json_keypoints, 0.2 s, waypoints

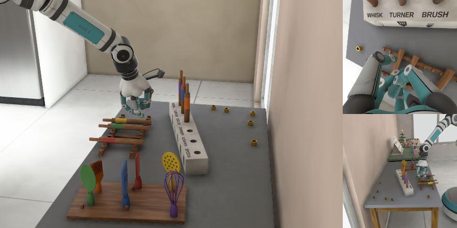R 605 515 86, 15 34 -93, -48 -80 -37, 37, tips 0 -22 147, -20 7 92, 17 23 147, -17 23 147, 13 7 123. Base. Camera 1022 -783 669, -21 89 -41, 97 23 0
{"arm": {"points": [586.4, 474.7, 197.7, 618.1, 537.8, 96.6, 591.0, 492.7, 75.8], "thumb": [0.0, -22.4, 146.6], "index": [-20.2, 7.2, 91.7], "middle": [16.5, 23.1, 146.9], "ring": [-16.8, 22.5, 146.6], "little": [13.1, 7.1, 123.4]}, "base": [0.0, 0.0, 0.000]}

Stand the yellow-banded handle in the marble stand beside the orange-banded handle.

{"arm": {"points": [571.4, 486.1, 197.1, 603.0, 543.4, 92.5, 582.5, 493.5, 74.5], "thumb": [0.0, -22.3, 146.6], "index": [-19.7, 6.7, 93.4], "middle": [16.5, 23.3, 146.9], "ring": [-17.3, 23.3, 147.3], "little": [14.3, 8.0, 121.9]}, "base": [0.1, 0.1, 0.000]}
